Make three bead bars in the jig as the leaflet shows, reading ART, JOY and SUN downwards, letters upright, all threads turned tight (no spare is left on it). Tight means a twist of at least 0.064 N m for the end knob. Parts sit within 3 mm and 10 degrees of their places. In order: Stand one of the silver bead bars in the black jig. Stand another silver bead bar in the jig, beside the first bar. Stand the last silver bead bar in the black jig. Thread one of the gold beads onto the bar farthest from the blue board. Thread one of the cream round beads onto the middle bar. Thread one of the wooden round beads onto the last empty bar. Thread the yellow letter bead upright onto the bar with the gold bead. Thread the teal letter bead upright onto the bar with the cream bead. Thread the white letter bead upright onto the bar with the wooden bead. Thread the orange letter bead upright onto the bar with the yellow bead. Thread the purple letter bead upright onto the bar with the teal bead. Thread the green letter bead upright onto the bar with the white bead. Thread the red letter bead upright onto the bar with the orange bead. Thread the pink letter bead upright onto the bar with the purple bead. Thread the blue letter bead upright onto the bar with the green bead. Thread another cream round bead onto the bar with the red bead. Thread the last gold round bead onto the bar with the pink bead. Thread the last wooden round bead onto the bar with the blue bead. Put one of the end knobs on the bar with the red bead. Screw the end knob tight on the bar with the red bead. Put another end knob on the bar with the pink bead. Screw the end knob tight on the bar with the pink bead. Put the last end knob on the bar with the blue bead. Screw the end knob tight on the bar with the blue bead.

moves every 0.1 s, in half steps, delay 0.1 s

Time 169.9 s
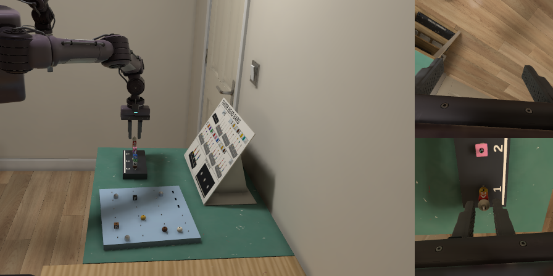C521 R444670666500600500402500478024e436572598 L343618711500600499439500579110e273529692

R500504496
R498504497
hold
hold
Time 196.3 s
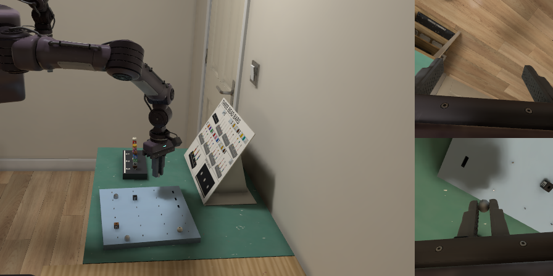C521 R474676602500600500445500417014e453566542 L343618711500600499439500579110e273528692

R472476565500396500500
R473474566500394500500
R471474567500394500500
R470474568500396500500e493488561
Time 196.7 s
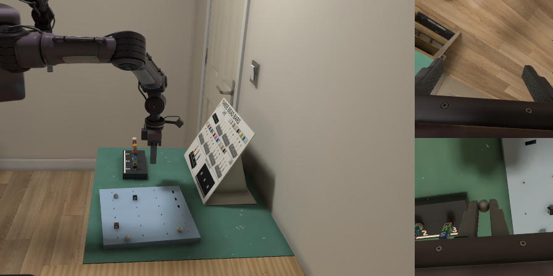C521 R468671617500600500523500403014e453562554 L343618711500600499439500579110e273528692

R471476567502396499500
R471476567501394502500e487490562
R470476568500394500500e484490564
R469476567502396499500
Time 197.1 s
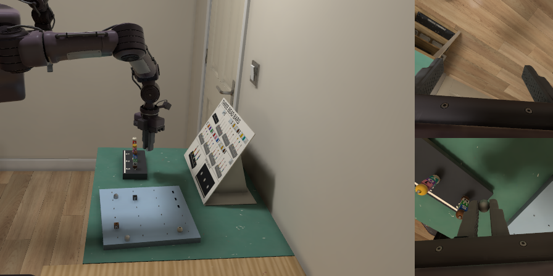C521 R461665633500600500586500450014e451558567 L343618711500600499439500579110e273528692

R467476565500396500500e476488564
R467478565500394500500e471490567
R467480565500394500500e467486565
R467478565500394500500e466496563
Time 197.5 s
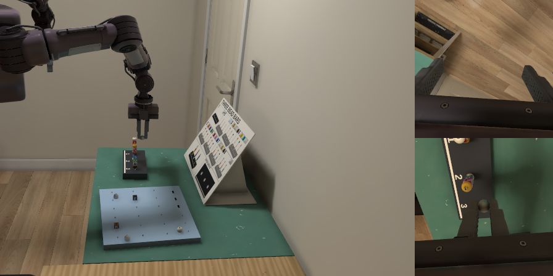C521 R454661648500600500596500528014e445555581 L343618711500600499439500579110e273528692

R467480561501400502500
R470486554501406502500e466500552
R476494548502418499500e467506549
R478506537502434499500
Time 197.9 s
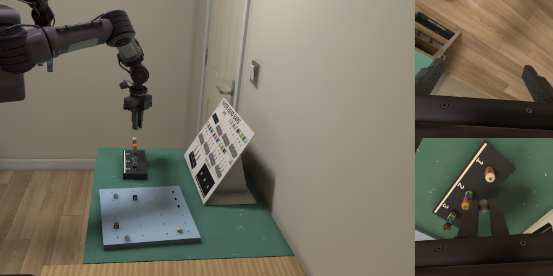C521 R447657662500600500551500586014e438553593 L343618711500600499439500579110e273528692

R486516523500456500500
R493520511500478500500
R497516502500492500500
hold
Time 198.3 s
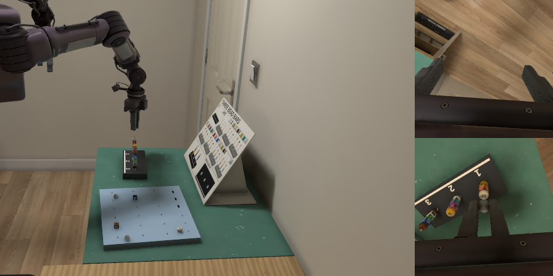C521 R444661667500600500525500597014e433555600 L343618711500600499439500579110e273528692

R500500496502500499500
R500498496
R500498496500500500500
R500504496
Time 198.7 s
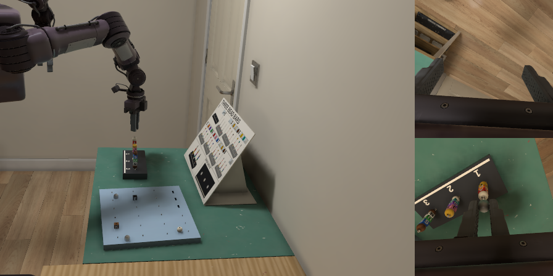C521 R444662667500600500525500597014e433555600 L343618711500600499439500579110e273528692

R498516497
R498522497
R500520496
R500514496
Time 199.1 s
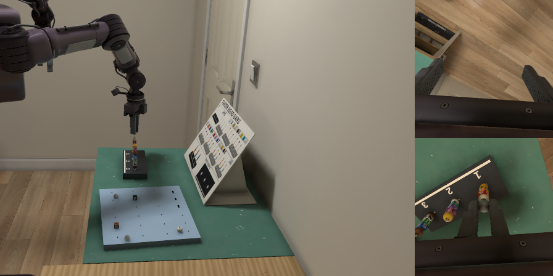C521 R444665667500600500525500597014e433557601 L343618711500600499439501579110e273528692

R498508497
R498506497
hold
hold
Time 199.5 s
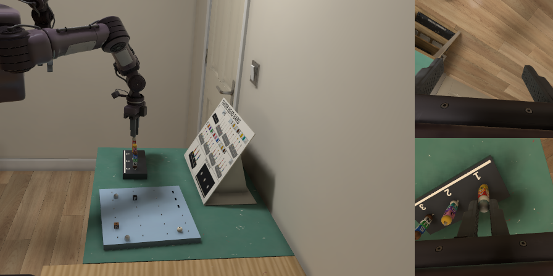C521 R444667667500600500525500597014e433559601 L343618711500600499439500579110e273528692

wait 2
R501500497500530500500
R501500497500564500500
R501500497501590502500
R500500496503606501500
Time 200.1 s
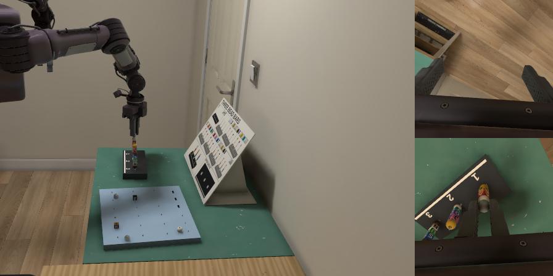C521 R444667667500600500547500588014e433561601 L343618711500600499439500579110e273528692

R498500497502612499500
R499500498500612500500
R499500498500612500500
R501500497500614500500
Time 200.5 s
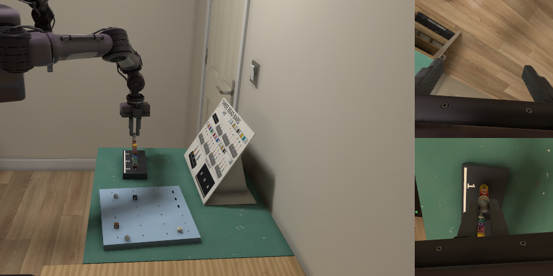C521 R444667667500600500597500525014e435567599 L343618711500600499439500579110e273528692

R500500496501614502500
R500500496503612501500e503516501
R500500496500612500500e495506503
R498500497500612500500e495506510
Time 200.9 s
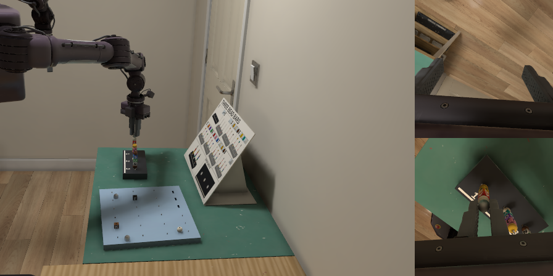C521 R444667667500600500581500442014e436572597 L343618711500600499439500579110e273528692

R498500497500612500500e495502508
R498500497500614500500e494500506
R498500497500614500500e494504506
R498500497500612500500e493502504
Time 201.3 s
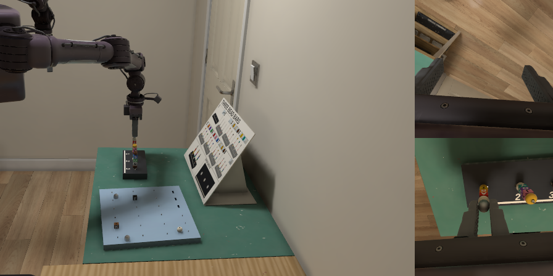C521 R444667667500600500508500400014e436572597 L343618711500600499439501579110e273528692

R498500497500612500500e493502504
R498500497500612500500e493502504
R498500497501612502500e497504502
R498500497503614501500e499504503
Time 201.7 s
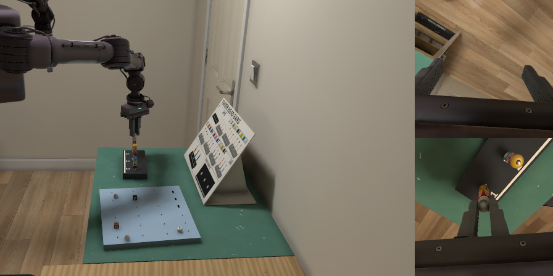C521 R444667667500600500430500429014e436572597 L343618711500600499439500579110e273528692

R498500497500614500500e494504506
R498500497500612500500e494504506
R498500497500612500500e494502506
R498500497501612502500e497504507
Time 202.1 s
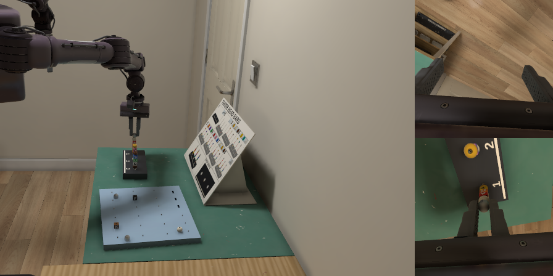C521 R444667667500600500400500508014e436573597 L343618711500600499439500579110e273528692

R498500497501606502500
R498500497500592500500
R500500496500556500500
hold
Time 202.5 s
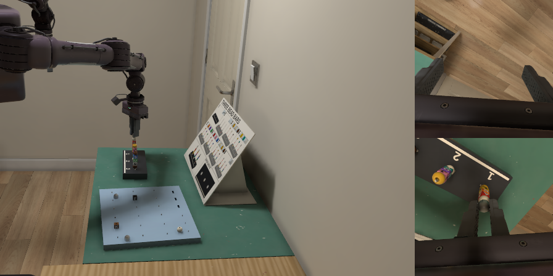C521 R444667667500600500435500576014e436575597 L343618711500600499439500579110e273528692

hold
R498500497
R498500497500500500510
R498500497500500500507
hold
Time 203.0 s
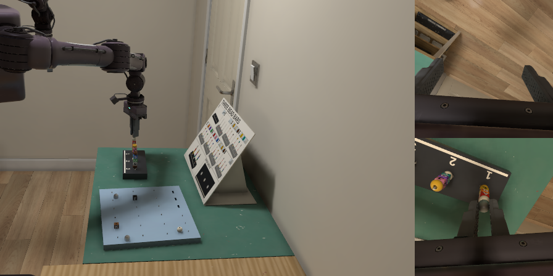C521 R444667667500600500442500581014e436576597 L343618711500600499439500579110e273528692

hold
hold
hold
R501498497502496499500
R501498497502470499500
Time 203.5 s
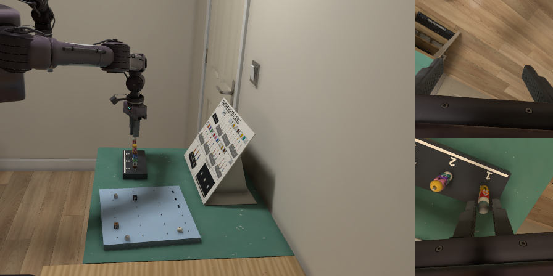C521 R444668667500600500442500581021e436576597 L343618711500600499439500579110e273528692

R500498496500440500500e495482510
R500498496500416500500
R501496497500400500500
R499498498500392500500
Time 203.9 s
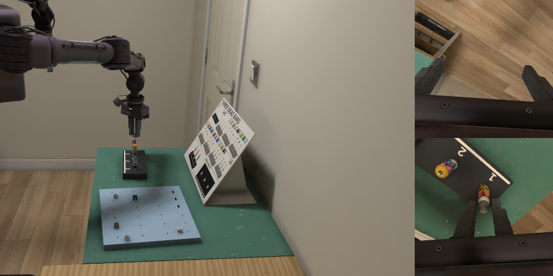C521 R444668667500600500414500551021e436572597 L343618711500600499439500579110e273528692

R499498498500390500500e488472515
R500498496500390500500
R500498496500392500500
R498498497500392500500
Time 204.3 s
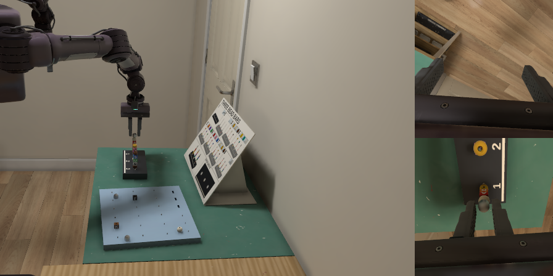C521 R444668667500600500404500470021e435566599 L343618711500600499439500579110e273528692

R498498497500392500500
R501498497500392500500e494494509
R500500496500390500500e498508504
R500500496500390500500
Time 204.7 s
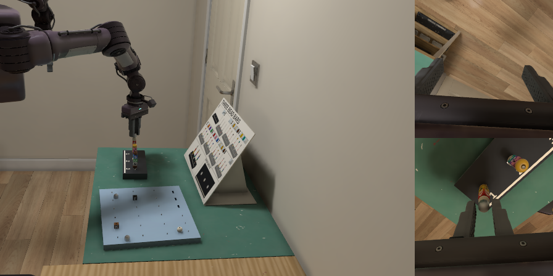C521 R444667667500600500457500409021e434562600 L343618711500600499439500579110e273528692

R501498497500392500500e499502506
R499496498500392500500e502506503
R500500496500392500500e498506504
R498500497500390500500e496506505
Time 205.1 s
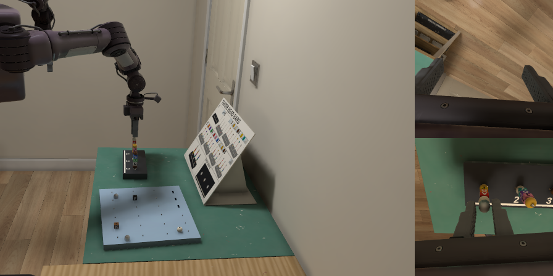C521 R444667667500600500539500408021e434563600 L343618711500600499439500579110e273528692

R498498497500390500500e498504504
R500498496501392502500e499500503
R501498497501392502500e494502506
R500500496500392500500e494506506
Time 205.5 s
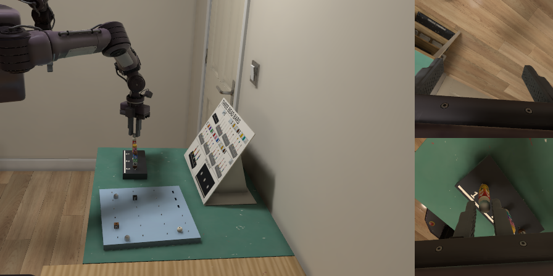C521 R444668667500600500595500467021e434562600 L343618711500600499439500579110e273528692

R498500497500390500500e499502506
R498498497500390500500e494504506
R500498496500392500500e498504504
R500498496500392500500e499504503
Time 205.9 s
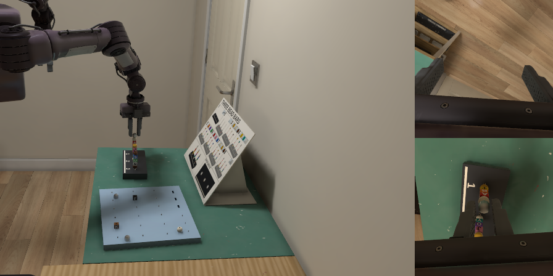C521 R444668667500600500587500548021e434562600 L343618711500600499439500579110e273528692

R501496497500392500500
R499500498500398500500
R499498498500410500500
R500498496500446500500
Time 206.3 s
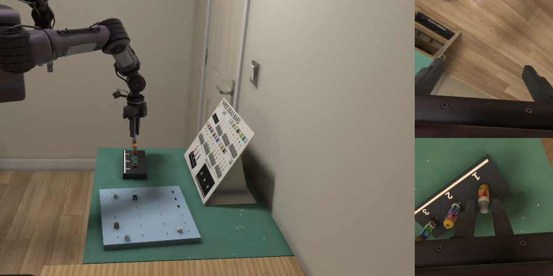C521 R444668667500600500525500597021e432560601 L343618711500600499439500579110e273528692

R498498497501482502500
hold
hold
hold
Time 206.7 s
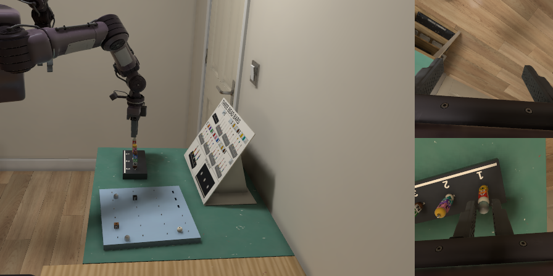C521 R444668667500600500501500600021e432558602 L343618711500600499439501579110e273528692

hold
R500500496
R499500494
hold
hold
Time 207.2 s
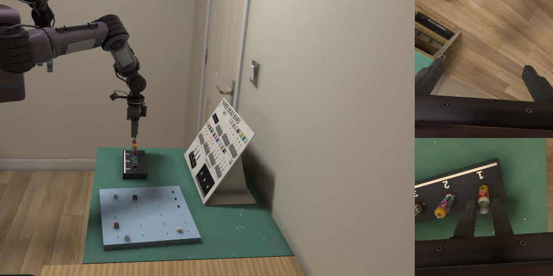C521 R444668666500600500501500600021e432558602 L343618711500600499439500579110e273528692

hold
R501498497500500500488
hold
R498498497
hold
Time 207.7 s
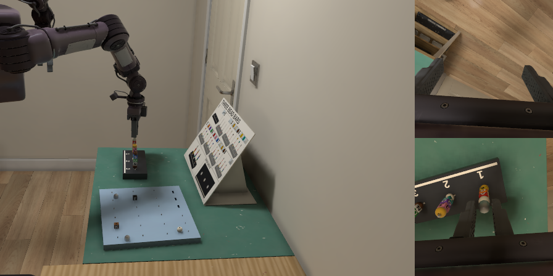C521 R444668667500600500501500600021e432558602 L343618711500600499439500579110e273528692

hold
hold
R500498496502516499500
R501498497502546499494
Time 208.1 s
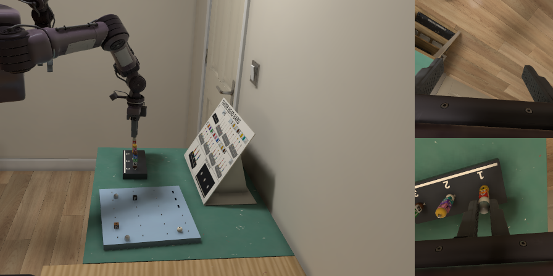C521 R444668666500600500501500600015e432558602 L343618711500600499439500579110e273528692

R501498497500574500500
R501498497500594500500
R500500496500604500500
R500500496500608500500
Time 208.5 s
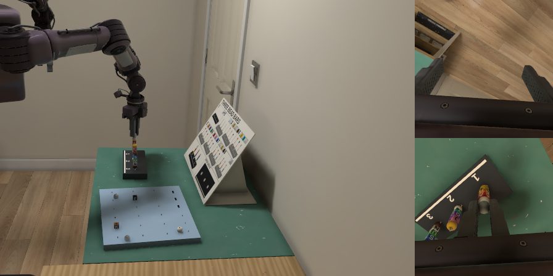C521 R444668667500600500550500586015e434562600 L343618711500600499439500579110e273528692

R500500496500610500500
R500498496500610500500
R498498497499608498500
R498498497499608498500
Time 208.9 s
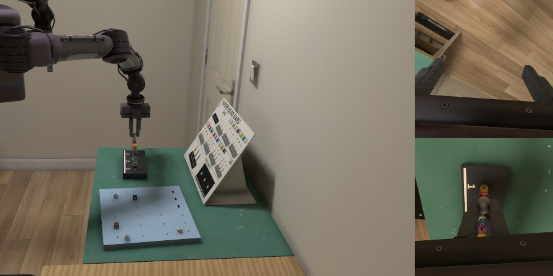C521 R444668666500600500598500520015e436568598 L343618711500600499439500579110e273528692

R500498496500608500500
R500498496500608500500e496514500
R500500496500610500500e494502506
R498500497500610500500e494496509
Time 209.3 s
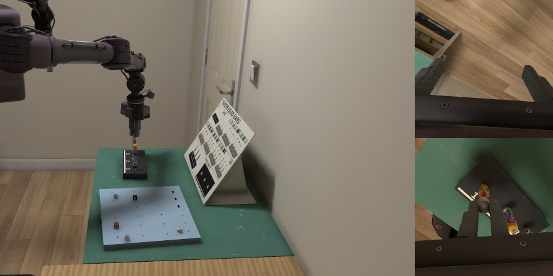C521 R444668666500600500581500441015e437573597 L343618711500600499439500579110e273528692

R498498497500608500500
R498498497499608498500e493504507
R500498496500608500500e495498508
R500498496500608500500e494500506
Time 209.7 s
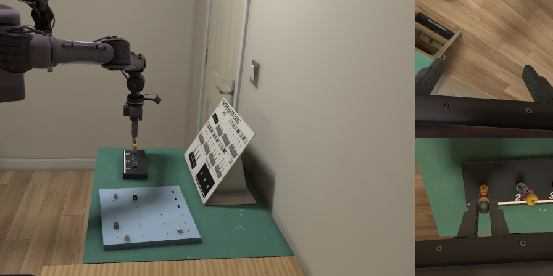C521 R444668667500600500510500400015e437573597 L343618711500600499439500579110e273528692

R498498497500610500500e494508506
R498498497500610500500e494502509
R500498496500610500500e494498509
R498498497500610500500e493504504
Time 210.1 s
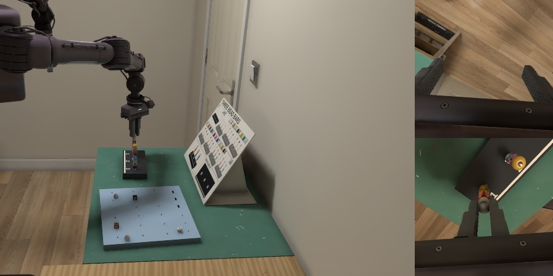C521 R444668667500600500433500426015e437573597 L343618711500600499439500579110e273528692

R498498497500608500500e493504504
R498498497501608502500e496504505
R498498497501610502500e496504505
R498498497501610502500e496500505
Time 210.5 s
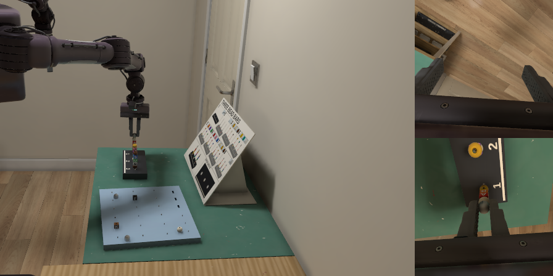C521 R444668667500600500400500500015e437573597 L343618711500600499439500579110e273528692

R498498497500604500500e494498509
R498498497500598500500
R498498497501574502500
R500500496501534502500e497506502
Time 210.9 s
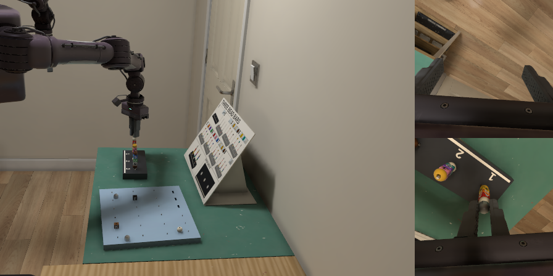C521 R444668667501600500430501572015e436574597 L343618711500600499439500579110e273528692

hold
hold
R500498496500500500510
R500498496500500500507
hold
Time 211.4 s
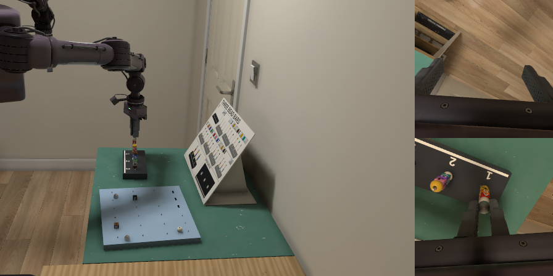C521 R444668666500600500442500582015e436574597 L343618711500600499439500579110e273528692

hold
hold
hold
R498498497500496500500
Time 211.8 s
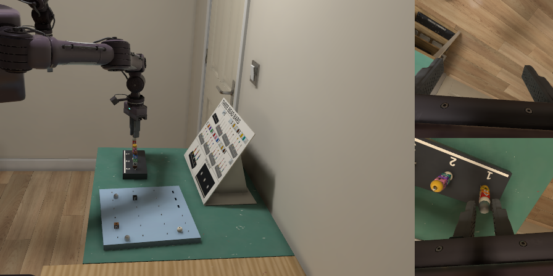C521 R444668666500600500442500581022e437574597 L343618711500600499439500579110e273528692

R498498497500470500500
R499498498500440500500
R501498497500414500500
R498498497502398499500e495472510
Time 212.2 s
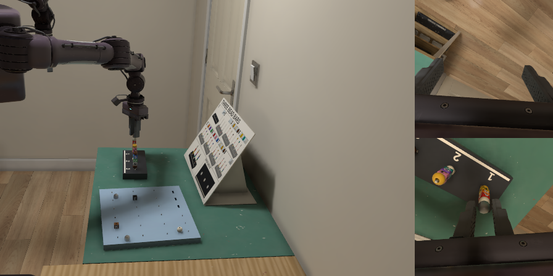C521 R444668666500600500425500566022e436573597 L343618711500600499439500579110e273528692

R498498497502392499500
R500498496500392500500
R500500496500392500500
R501498497500392500500
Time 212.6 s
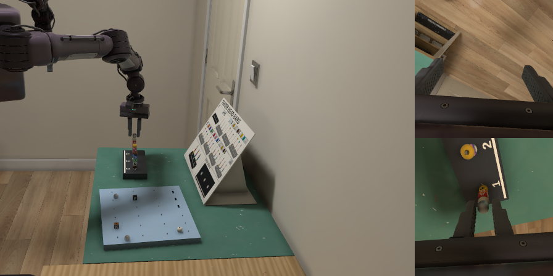C521 R444668666500600500400500491022e435567599 L343618711500600499439500579110e273528692

R498498497500392500500
R498498497500390500500e494490509
R500498496500390500500e496502505
R500498496500392500500e496504505
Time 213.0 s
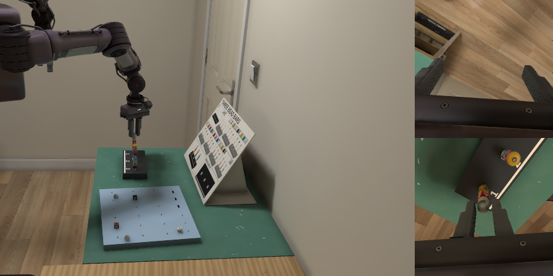C521 R444668667500600500440500420022e434563600 L343618711500600499439500579110e273528692

R501498497500392500500e499502506
R499498498500390500500e497500507
R498500497500392500500e494506506
R498498497500392500500e498508504
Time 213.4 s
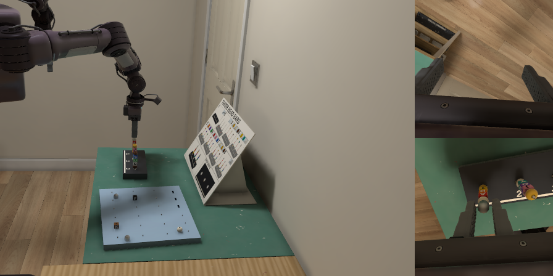C521 R444668666500600500519500402022e434562600 L343618711500600499439500579110e273528692

R500498496500390500500e496504505
R501498497502390499500e499500503
R498498497500392500500e494504506
R500498496500392500500e496502505
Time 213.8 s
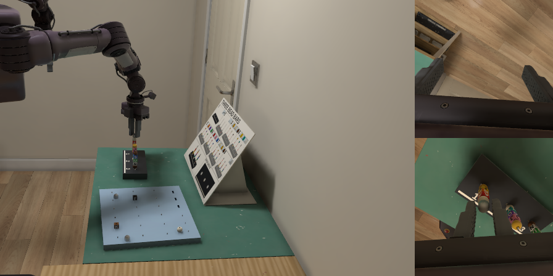C521 R444668667500600500586500449022e434562600 L343618711500600499439500579110e273528692

R500500496500390500500e499504503
R501498497500390500500e494506506
R498498497500392500500e496502505
R498498497500392500500e498504504
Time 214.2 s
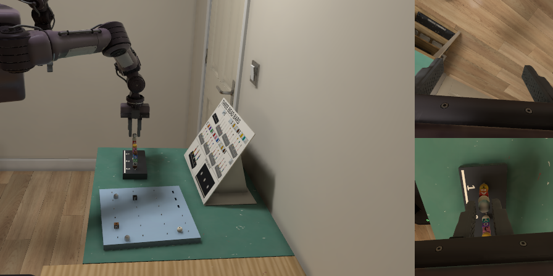C521 R444668666500600500596500529022e434562600 L343618711500600499439500579110e273528692

R501498497500392500500e496506505
R501498497500392500500
R498498497500398500500
R498498497500410500500
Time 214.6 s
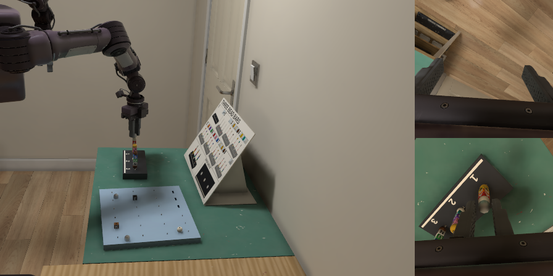C521 R444668666500600500543500590022e433561600 L343618711500600499439500579110e273528692

R500498496500446500500
hold
R501498497500498500500
hold
